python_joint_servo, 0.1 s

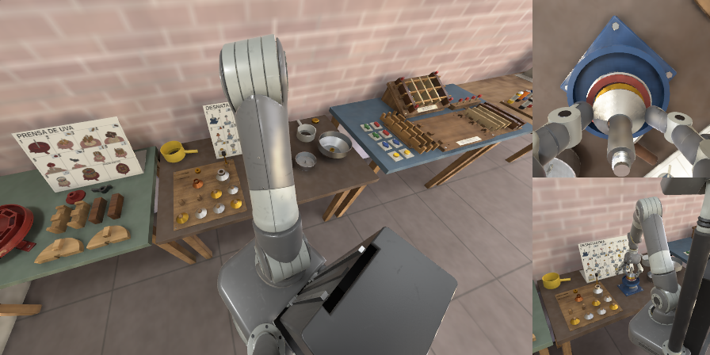R joints 19 25 -22 113 2 51 -78, 451 -299 122, 3 1 -100, 97 24 3, 50, tips 0 -40 176, 30 95 176, 0 34 178, -30 95 176. Torso joints 700. Base. Camera -4 108 792, 45 -39 -80, -65 -76 0
arm.servo_j([0.339, 0.432, -0.389, 1.981, 0.039, 0.887, -1.369])
arm.gripper.move(0.050)
arm.move_thumb(0.000, -0.040, 0.176)
arm.move_index(0.030, 0.095, 0.176)
arm.move_middle(0.000, 0.034, 0.178)
arm.move_ring(-0.030, 0.095, 0.176)
torso.move(0.700)
base.move(0.000, 0.000, 0.000)

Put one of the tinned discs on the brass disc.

arm.servo_j([0.344, 0.442, -0.383, 1.985, 0.053, 0.867, -1.371])
arm.gripper.move(0.036)
arm.move_thumb(0.000, -0.036, 0.175)
arm.move_index(0.030, 0.095, 0.177)
arm.move_middle(0.000, 0.029, 0.177)
arm.move_ring(-0.030, 0.094, 0.176)
